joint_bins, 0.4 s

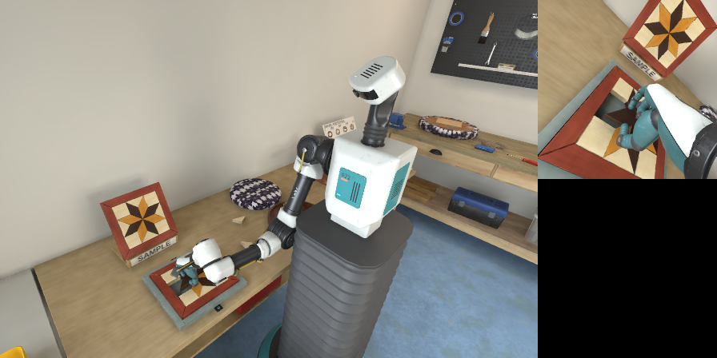R joints 14 3 86 -34 -95 82, 437 -353 53, 0 0 -100, 5 -100 0, 19, tips 17 23 107, 17 69 108, 7 45 63, -10 43 56, -22 42 51. Torso joints 383. Base. Camera 781 324 884, -64 -60 -48, -71 70 7

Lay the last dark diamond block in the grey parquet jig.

133 127 120 126 129 133 11 128 128 128 128 128 128 128 128 128 128 128 128 128 128 128 128 128 128 128
